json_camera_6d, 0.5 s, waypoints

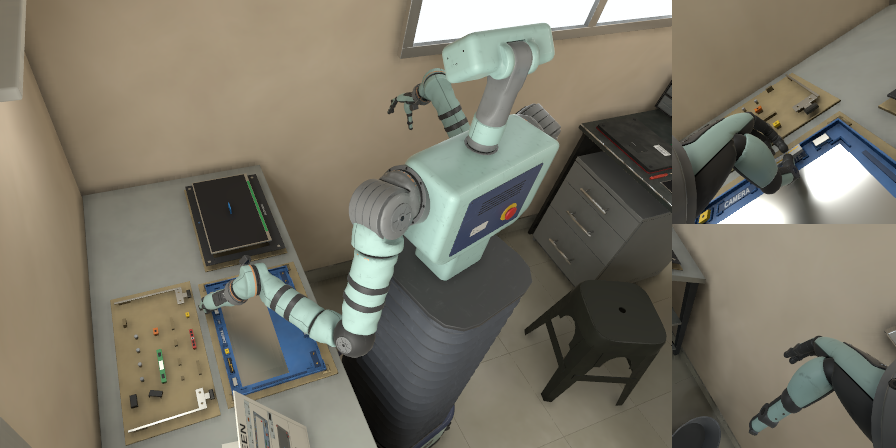R 209 -341 1626, -9 68 73, -59 -63 51, 81, tips 13 -10 103, 18 89 104, 3 90 105. L -324 224 1343, -19 44 88, 92 -22 32, 0, tips 15 -30 91, 15 -47 92, 6 -37 57. Base. Camera 2005, 9 -67 -73
{"right": {"position": [0.209, -0.341, 1.626], "rotation": [-0.803, 0.386, -0.455, -0.590, -0.628, 0.508], "gripper": 0.081, "thumb": [0.013, -0.010, 0.103], "index": [0.018, 0.089, 0.104], "middle": [0.003, 0.090, 0.105]}, "left": {"position": [-0.324, 0.224, 1.343], "rotation": [-0.336, -0.869, 0.363, 0.922, -0.224, 0.317], "gripper": 0.000, "thumb": [0.015, -0.030, 0.091], "index": [0.015, -0.047, 0.092], "middle": [0.006, -0.037, 0.057]}, "base": [0.000, 0.000, 0.000]}

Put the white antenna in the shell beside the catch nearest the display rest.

{"right": {"position": [0.209, -0.341, 1.627], "rotation": [-0.802, 0.386, -0.455, -0.590, -0.628, 0.507], "gripper": 0.081, "thumb": [0.013, -0.010, 0.103], "index": [0.018, 0.089, 0.104], "middle": [0.003, 0.090, 0.105]}, "left": {"position": [-0.325, 0.228, 1.348], "rotation": [-0.328, -0.867, 0.374, 0.924, -0.212, 0.318], "gripper": 0.002, "thumb": [0.015, -0.028, 0.091], "index": [0.015, -0.049, 0.092], "middle": [0.006, -0.037, 0.056]}, "base": [0.000, 0.000, 0.000]}
